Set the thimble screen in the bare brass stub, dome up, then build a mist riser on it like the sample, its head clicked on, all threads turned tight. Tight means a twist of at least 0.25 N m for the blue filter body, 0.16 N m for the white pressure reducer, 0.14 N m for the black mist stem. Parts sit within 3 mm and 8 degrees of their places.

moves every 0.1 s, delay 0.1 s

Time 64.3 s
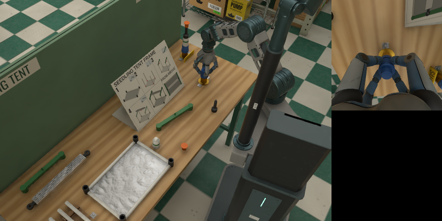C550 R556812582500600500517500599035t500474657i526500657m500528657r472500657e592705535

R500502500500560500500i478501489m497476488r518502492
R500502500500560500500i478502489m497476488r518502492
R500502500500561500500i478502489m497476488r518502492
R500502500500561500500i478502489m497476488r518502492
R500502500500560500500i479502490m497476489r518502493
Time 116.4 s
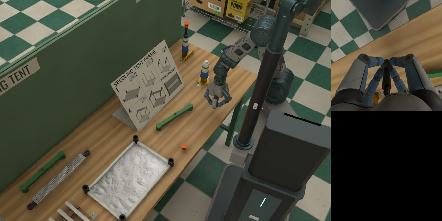C550 R567812528499600501402499518025t500477657i522500657m500522658r477500657e606686508

R493451540500444499500
R491460549500443499500
R489469557500443499500
R489477562500443500500
R489483563500443500500
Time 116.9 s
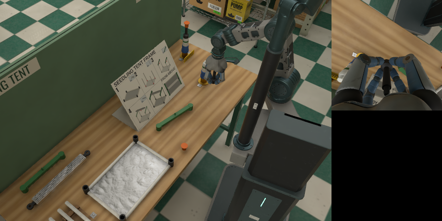C550 R562789552500600500434500425025t500477657i522500657m500522658r477500657e611688516

R489486561501443500500
R490491554501443500500
R493496543501446501500
R496502528501455501500
R498505515501467500500
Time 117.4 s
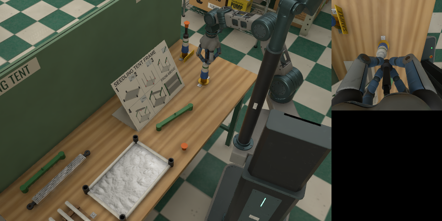C550 R557784580500600499530499405025t500477657i522500657m500522658r477500657e604699530

R498504506501482500500
hold
hold
hold
R500504499500499500500
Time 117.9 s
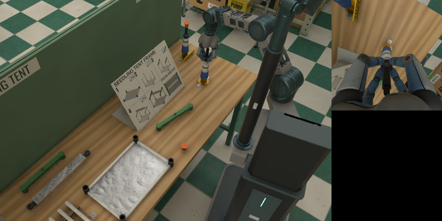C550 R557785582500600500551500414025t500477657i522500657m500522658r477500657e604700531

R501508499500497500500
R501509500500496500500
R501508500500496500500
R500506500
R500505500500501500500
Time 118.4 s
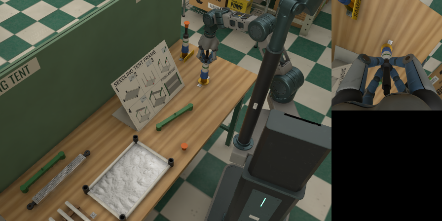C550 R557789582500600500556500417025t500477657i522500657m500522658r477500657e603701532

R500503500500511500500
R500502500500523500500
R500502500500539500500
R500502500500553500500
R500502500500560500500
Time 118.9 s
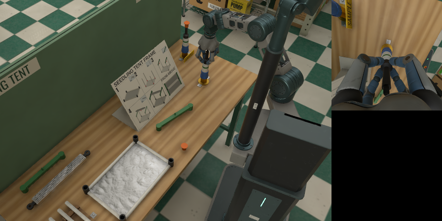C550 R557789582500600500516500401025t500477657i522500657m500522658r477500657e602700532

R500502500500561500500
R500502500500561500500
R500502500500561500500
R500502500500560500500
R500502500499560500500
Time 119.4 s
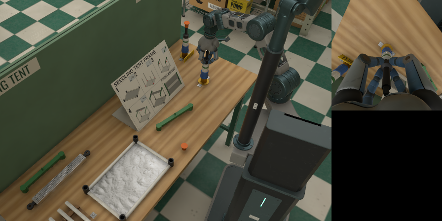C550 R557790582499600501418500442025t500477657i522500657m500522658r477500657e601698530

R500502500499561500500
R500502500500561500500
R500502500500561500500
R500502500499561500500
R500502500499561500500
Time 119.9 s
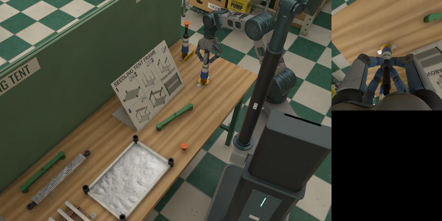C550 R557790582500600501412499548025t500477657i522500657m500522658r477500657e598697529

R500502500500560500500
R501502500500560500500
R501502500499561500500
R501502500499561500500
R500502500500561500500
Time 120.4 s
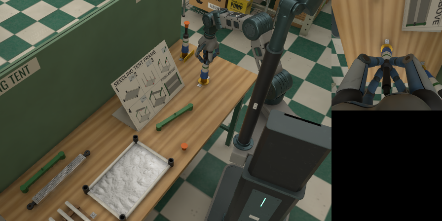C550 R557790582500600500504500600025t500477657i522500657m500522658r478500657e595697528

R500502500500561500500
R500502499500560500500
R500502499500560500500
R500502500500561500500
R500502500500561500500
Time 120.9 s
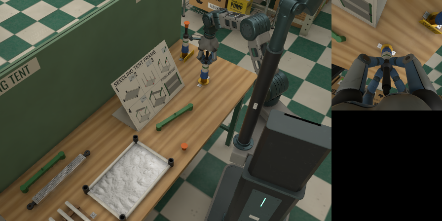C550 R557790582500600500586500550025t500477657i522500657m500522658r478500657e593696527

R500502499500561500500
R500502499500560500500
R500502500500558500500
R500502500500548500500
R500502500500535500500
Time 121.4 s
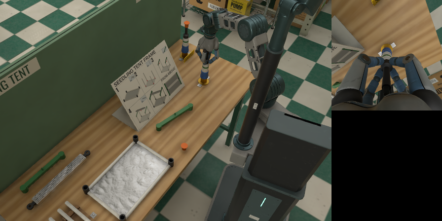C550 R557790582500600500579500438025t500477657i522500657m500522658r477500657e590696525

R500502500500520500500
hold
hold
hold
R500501500500501500500t500507497i491500496m500489495r510500496
R500500500500499500500t500499500i499500500m500499500r499500500
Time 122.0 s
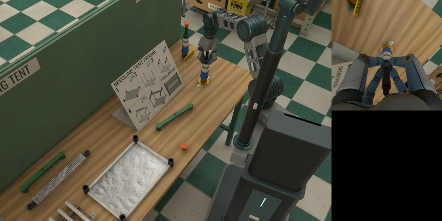C550 R557790582500600500561500421026t500477657i522500657m500522658r477500657e590696524

R500500500500488500500t500498500i502500500m500502500r498500500
R500500500500474500500t500496500i504500500m500504500r496500500
R500500500500459500500t500493500i508500500m500509500r493500500
R500500500500448500500m500508499r493500500
R500500500500443500500i504500500m500505499r496500500
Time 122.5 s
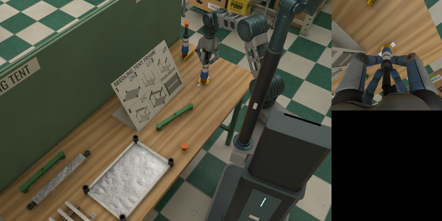C550 R557790582500600500594500466041t500470658i530500657m500530658r470500657e591696525

R500500500500442500500t500499500
R500500500500442500500
R500499500500442500500
R500499500500442500500
R500500500500442500500
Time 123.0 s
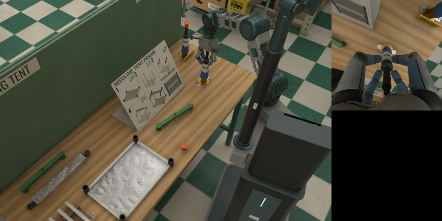C550 R557790582501600500574499567044t500469658i531500657m500531657r469500657e594696527

R500500500500442500500
R500500500499442500500
R500500500499442500500
R501500500500442500500
R501500499500442500500
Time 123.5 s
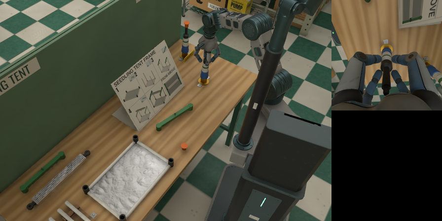C550 R557790582501600500475500597044t500469658i531500657m500531657r469500657e597697529

R500500499500442500500
R500500500500442500500
R500500500500442500500
R500500500500442500500
R500500500500442500500
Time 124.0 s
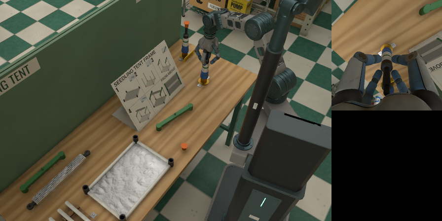C550 R557790582500600501406500533044t500469658i531500657m500531657r469500657e599698530

R500500500500442500500
R501500500500443500500t500506500i495500500m500496500r505500500
R501500500500452500500
R500500500500463500500t500506500i495500500r505500500
R499500500500479500500t500506500i495500500m500496501r505500500
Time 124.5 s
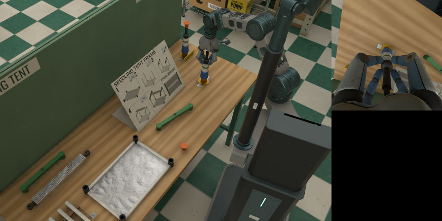C550 R557790582499600500424500435035t500474658i526500657m500528657r473500657e601699531

R500500500t500506500i495500500m500496501r505500500
R500500500500499500500t500501499i495500500m500496500r505500500
R500500499i500500499m500494500r501500500
Rt500502499i498500499m500498499r502500499
Rt500508497i491500496m500493496r509500496
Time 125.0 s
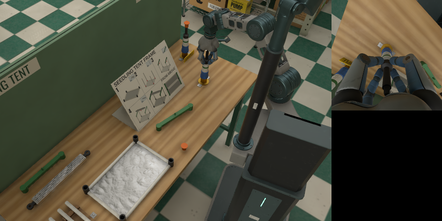C550 R557790582499600500428500430029t500476658i524500658m500524658r476500658e602699531

Rt500513495i483500493m500486493r517500492
R500500500500501500500t500516493i479500490m500480490r522500489
R500499500500511500500m500481491
R500499500500525500500
R500499499500541500500t500514494
R500499500500553500500
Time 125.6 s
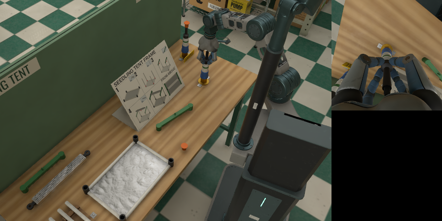C550 R557790582500600500417500444025t500478657i522500657m500523657r478500657e601699531

R500499500500557500500
R500499500500558500500
R500499500500558500500e491497496
R500499500500559500500
R500499500500559500500
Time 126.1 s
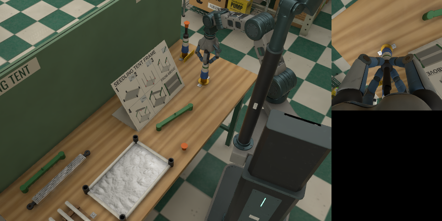C550 R557790582500600500415500552025t500478657i522500657m500523657r478500657e597697529

R500499500500558500500
R500499500500558500500
R500499500500558500500
R500499500500558500500
R500499500500558500500
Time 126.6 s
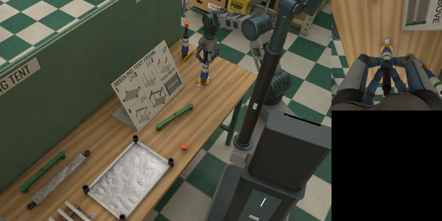C550 R557790582500600500507500600025t500478657i522500657m500523657r478500657e595697528

R500499500500558500500
R501499500500558500500
R501499500500558500500
R501499500500558500500
R501499500500558500500
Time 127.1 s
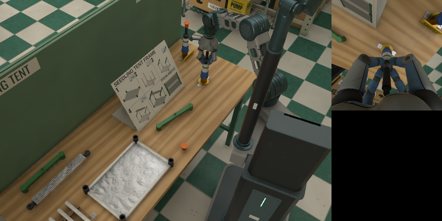C550 R557790582500600499591500541025t500478657i522500657m500523657r478500657e592697526

R500499499500557499500
R500499499500549499500
R500499499500538500500t500511495i485499493m500486493r516499492
R501499499500522500500t500504499i495500498m500495498r505500498
R500499499500506500500t500499500i501500500m500501500r499500500
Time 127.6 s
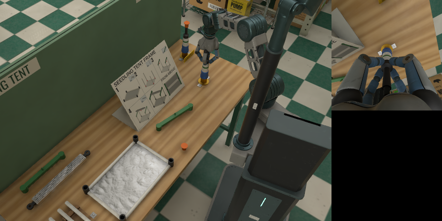C550 R557790582500600499590500456026t500478658i522500657m500523657r477500657e590697525

R500499499500489500500t500497500i503500500m500503500r497500500
R501499499500474500500t500495500i505500500m500505500r495500500
R500500500500458500500t500491500i508500500m500508500r492500500
R500500500500447500500t500492499m500505500r494500500
R500500500500443500500t500496499i503500500r497500500
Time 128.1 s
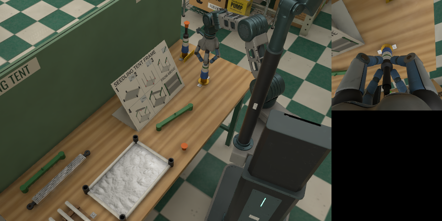C550 R557790582500600499600500499040t500470658i529500658m500530657r471500658e591697526

R501500500500442500500
R501500500500442500500t500501500
R500500500500442500500
R500499500500442500500
R500499500500442500500
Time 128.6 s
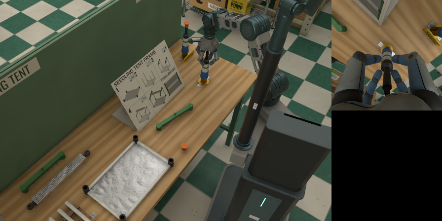C550 R557790582501600500548500588043t500468657i531500658m500531657r469500658e594697527

R500500500500442500500
R500500500500442500500
R500500500499442500500
R500500500499442500500
R501500500500442500500
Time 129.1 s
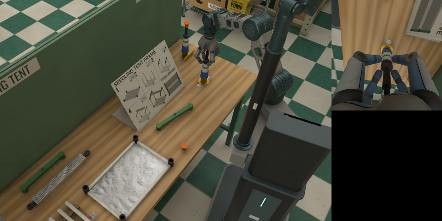C550 R557790582500600500445500583043t500469657i531500658m500531657r469500658e597698529

R501500500500442500500
R500500500500442500500
R500500500500442500500
R500500500500442500500
R500499500500444500500t500504500i495500500m500496500r506500500
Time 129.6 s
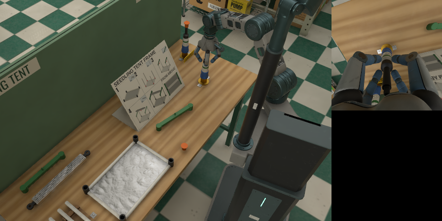C550 R557790582500600500400500501043t500469657i531500658m500531657r469500658e599698530

R500500500500452500500
R500500500500463500500t500504500i495500500m500496500
R500500500500479500500t500504500i495500500m500496500r506500500
R500500499t500504500i495500500m500496500r506500500
Rt500504500i495500500m500496500r506500500
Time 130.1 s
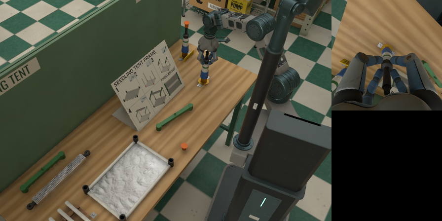C550 R557790582500600500428500430033t500474657i525500658m500526657r476500658e601700531

Rt500504500i500500499m500496500r500500499
R501500500500500500500t500501500i497500499m500499500r504500499
Rt500505497i489500495m500492496r512500494
R500500500500501500500t500510495i482500492m500485492r520500491
R500500500500512500500t500513494i478500489m500480490r523500488
R500500500500526500500t500512495
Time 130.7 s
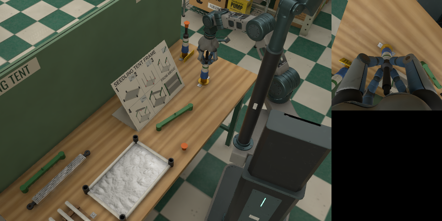C550 R557790582500600500428500431027t500477657i523500658m500523657r477500658e601700531

R500500499500541500500t500510495i481500491m500484492r520500490
R500500499500552500500t500511495i480500490m500482491r522500489
R500500500500557500500
R500500500500558500500
R500500500500558500500
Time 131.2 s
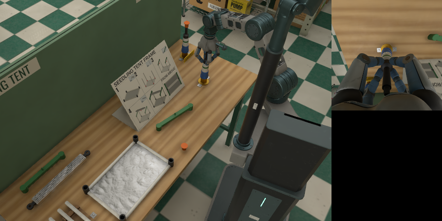C550 R557790582500600500401500512026t500477656i523500657m500522657r478500658e599698530

R500500500500558500500
R500500500500558500500
R500500499500558500500
R500500500500558500500
R500500500500558500500
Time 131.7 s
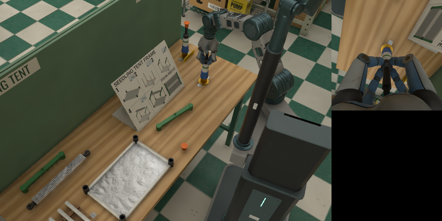C550 R557791582500600500464500593026t500477656i523500657m500522657r478500658e596697529

R500500500500558500500
R500500500500558500500
R500500500500558500500
R500500500500558500500
R500500500500558500500
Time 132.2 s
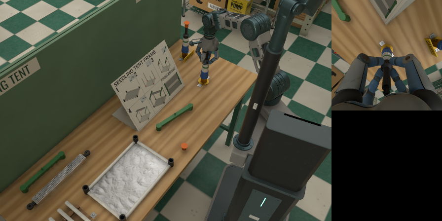C550 R557791582501600499566500576026t500477656i523500657m500522657r478500658e593697527

R500500500500559500500
R500500500501559500500
R500500500501556500500
R500500500500548500500
R500500500500538500500t500508497i485500493m500486494r516500493
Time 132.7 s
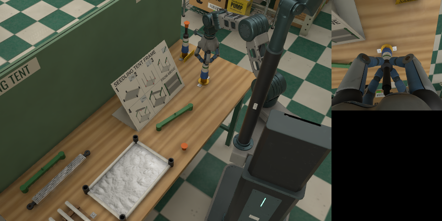C550 R557791582500600500598500480026t500477656i523500657m500522657r478500658e591697526

R500499500500522500500t500503499i495500498m500495498r506500498
R500499500500506500500t500499500i501500500m500501500r499500500
R500500500500489500500t500497500i503500500m500503500r497500500
R500500500500474500500t500495500i505500500m500505500r495500500
R500500500500459500500t500493500i507500500m500507500r492500499
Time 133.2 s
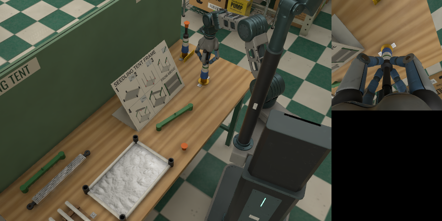C550 R557791582500600500592500460030t500475657i525500658m500525657r475500658e591697525

R500500500500448500500t500495500m500505500r494500499
R501500500500443500500
R501500500500442500500i501500500r499500500e503499501
R501500500500442500500t500500501
R499499499500441500500
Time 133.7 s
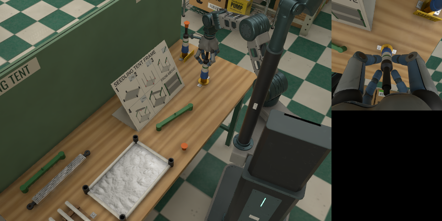C550 R557791582500600500581500559043t500469657i531500658m500531657r469500657e593697527

R500500499500442500500
R501500500500442500500
R500500500500442500500
R500500500499442500500
R500500500499442500500
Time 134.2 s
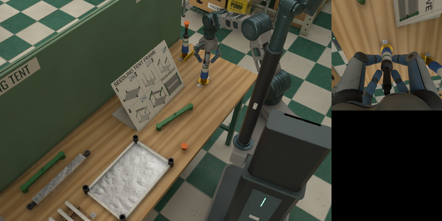C550 R557791582500600500485500599043t500469658i531500658m500531657r469500658e596697528

R500500500500442500500
R500499500500442500500
R500499500500442500500
R501500500500442500500
R501500500500442500500
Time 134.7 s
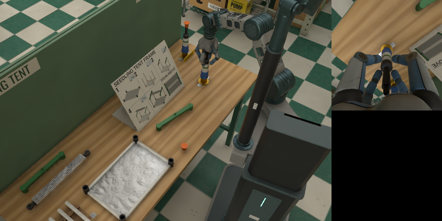C550 R557790582500600500406500533043t500469658i531500658m500531657r469500658e599698530

R500500500500442500500
R500500500500444500500t500506500i494500500m500496501r505500500
R500500500500452500500
R500500500500463500500t500506500i494500500m500495500r505500500
R500500500500479500500t500506500i494500500m500494500r506500500
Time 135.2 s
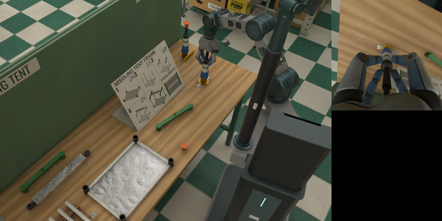C550 R557791582500600500416500445036t500473658i528500658m500528658r472500658e600699531

Rt500506500i494500500m500494500r505500500
Rt500501500i494500500m500494500r506500500
Rt500504498i495500498m500495498r505500498
R500500500500500500500t500510495i488500494m500488494r512500494
R500500500500499500500t500515493i481500489m500482490r518500490
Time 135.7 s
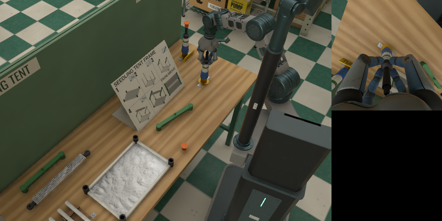C550 R557791582500600500428500431027t500477658i523500658m500523658r477500658e601700531

R500500500500501500500t500515493i479500489m500480490r520500490
R500499499500512500500m500481490
R500499499501526500500i480500490
R500499500501542500500
R500499500500554500500
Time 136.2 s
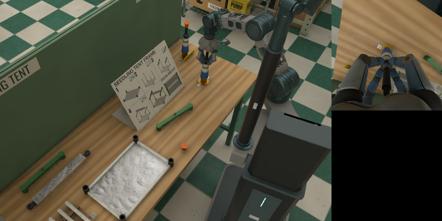C550 R557791582500600501408501460026t500478658i522500658m500523657r477500657e600699530

R500500500500559501500
R500499500500560501500
R500499500500560500500
R500500500500559500500
R500499500500559500500
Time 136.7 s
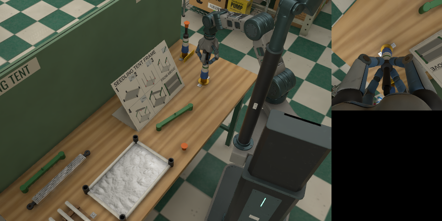C550 R557791582500600500417500556026t500478658i522500658m500523657r477500657e598698530

R500499500500560500500
R500499500500560500500
R500499500500560500500
R500500500500560500500
R501499500500559500500
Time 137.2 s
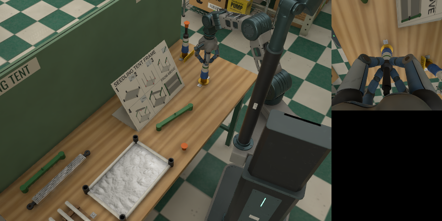C550 R557791582501600500524500597026t500478658i522500658m500523657r477500657e595697528

R501499500500559500500
R501500500501560500500
R501499500501560500500
R501499499500560500500
R500499500500560500500
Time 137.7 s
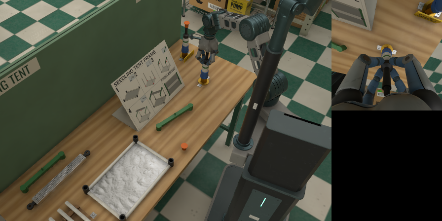C550 R557791582500600500598500522026t500478658i522500658m500523657r477500657e592697527

R500499499500557500500
R501499499500544500500
R501500499500528500500
R501499499500514500500
R501499499
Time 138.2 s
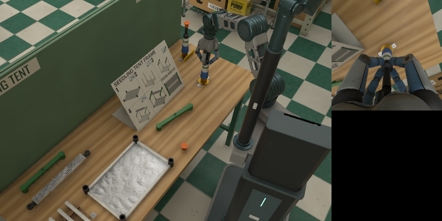C550 R557791582499600500590500457025t500479657i522500658m500523657r477500657e591697525

hold
hold
R501499499500500500500t500507497i490500495m500490495r510500495
R501497499500498500500t500501500i499500500m500500501r499500500
R501491499500496499500t500498500i502500500m500502500r498500500
R501482499500494500500t500496500i504500500m500504500r496500500
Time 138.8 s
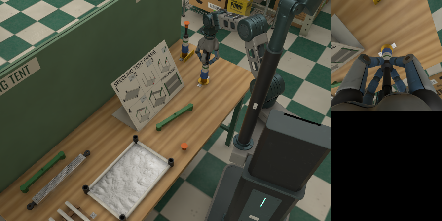C550 R557790582500600500591500458029t500476658i524500658m500525658r476500658e591696525

R500467500500489500500t500490499i510500499m500510499r490500500
R500456500500484500500t500486499i513500499m500512500r488500500
R499455499500481500500t500490500i510500500m500509500
R499462495499481500500i505500500r495500500
R496476484499482499500
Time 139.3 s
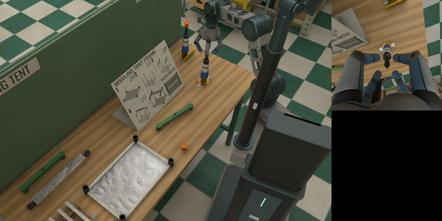C550 R557771582500600500598501482053t500463657i536500658m500536658r464500658e594693521

R491491471500481499500
R486505455500481500500e499487469
R485514445499482500500
R484520441499482500500
R483524440500482500500
